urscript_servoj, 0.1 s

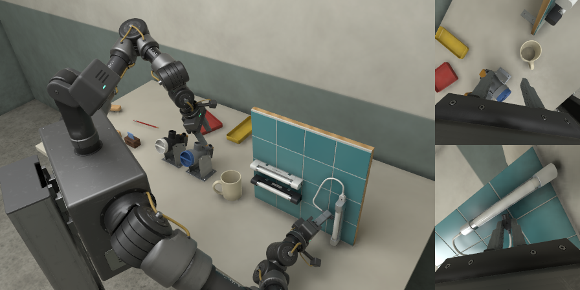R joints 39 38 -88 94 56 -24 -23, 645 -228 118, 99 17 1, -6 36 -93, 17. L joints 118 36 -113 134 -71 -7 -41, 472 233 252, 33 -2 -94, -68 -70 -22, 59. Torso joints 772. Base. Camera -7 -815 1081, 36 71 -61, 86 -51 -9
servoj([0.6790, 0.6699, -1.5363, 1.6366, 0.9687, -0.4221, -0.4095]) # right
rq_move(215) # right
servoj([2.0523, 0.6286, -1.9780, 2.3308, -1.2332, -0.1308, -0.7103]) # left
rq_move(119) # left
set_torso([0.772])
set_base([0.000, 0.000, 0.0000])

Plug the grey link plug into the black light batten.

servoj([0.6512, 0.6852, -1.4921, 1.6703, 0.9248, -0.3997, -0.1856]) # right
rq_move(254) # right
set_base([0.000, 0.000, -0.0004])
